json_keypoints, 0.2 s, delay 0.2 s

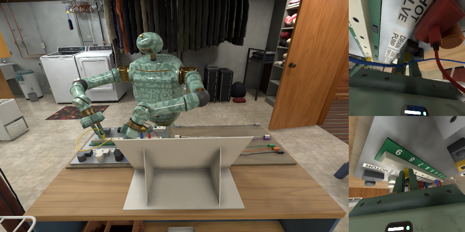R 560 -141 67, 18 55 -81, -95 32 1, 12. L 623 25 66, 31 -50 -81, 85 53 0, 12. Base. Camera 1162 477 537, -86 -28 -43, -30 95 -3
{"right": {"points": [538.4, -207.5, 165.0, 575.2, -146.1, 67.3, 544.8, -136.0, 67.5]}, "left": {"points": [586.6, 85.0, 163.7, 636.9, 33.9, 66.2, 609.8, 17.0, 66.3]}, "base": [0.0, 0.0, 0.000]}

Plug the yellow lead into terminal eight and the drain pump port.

{"right": {"points": [537.3, -207.9, 166.5, 581.8, -149.3, 68.8, 537.2, -134.4, 68.7]}, "left": {"points": [587.6, 84.4, 165.5, 643.9, 37.9, 67.4, 604.0, 13.0, 67.6]}}
